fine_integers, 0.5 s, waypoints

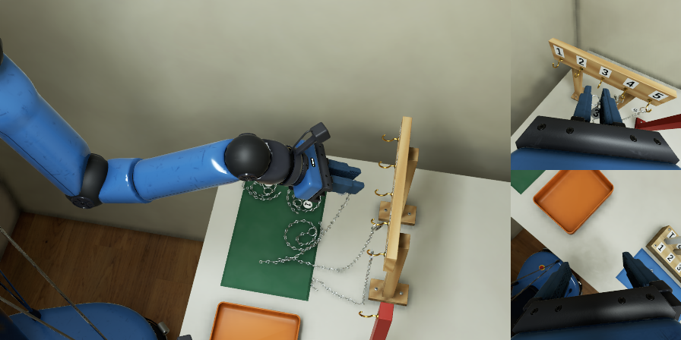R 464 5 100, 31 24 -92, 88 -44 18, 94. L 629 421 280, 73 41 -55, 49 -87 0, 19. Camera 758 -260 1422, -22 48 -85, 93 38 -3
46394,492,9970,-25598,-16493,-6140,9400,62908,42071,28043,-24829,-6529,-13384,1902

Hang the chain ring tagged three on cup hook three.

46353,462,9977,-25595,-16493,-6145,9400,64170,43037,27509,-24735,-6448,-13564,1674
